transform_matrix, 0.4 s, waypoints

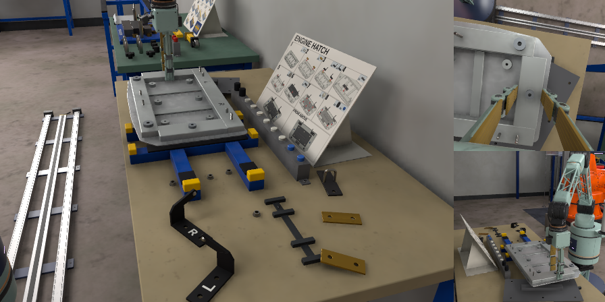R 666 658 91, -1 5 -100, 0 100 5, 65. Camera 468 -841 558, 24 84 -48, 96 -28 0
matrix: -1.000 0.002 -0.006 0.666 0.002 0.999 0.046 0.658 0.006 0.046 -0.999 0.091; gripper: 0.065

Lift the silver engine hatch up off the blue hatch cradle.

matrix: -1.000 0.002 -0.004 0.666 0.002 0.999 0.054 0.658 0.004 0.054 -0.999 0.089; gripper: 0.082
